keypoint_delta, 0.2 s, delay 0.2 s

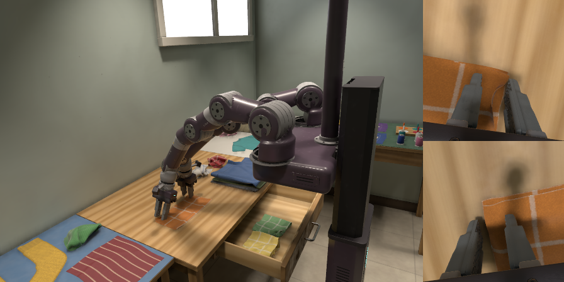R -164 680 1224, -1 98 21, 84 12 -53, 30. L -266 680 1050, -27 94 -19, -83 -13 53, 30. Base. Camera 1485, -2 32 95, 100 7 0

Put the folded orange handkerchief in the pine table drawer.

R498498505480492512486502508 L491498501482492513488502509 B500500500
